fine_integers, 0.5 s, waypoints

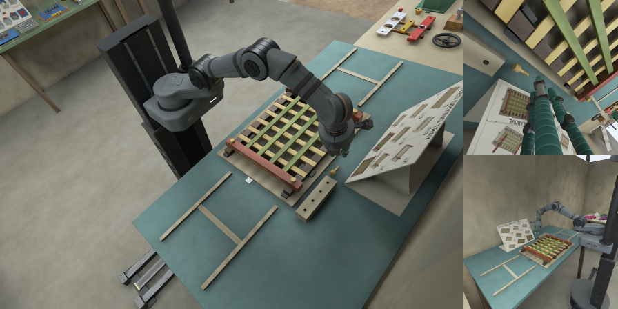R 655 230 67, -1 32 -95, -100 4 3, 30. Base. Camera 895 -349 869, -53 33 -78, 70 69 -18
65516,23029,6747,-20119,20981,3582,2963,0,0,0

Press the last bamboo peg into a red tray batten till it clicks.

66550,19313,5270,-16144,24101,5289,2966,-1,1,0
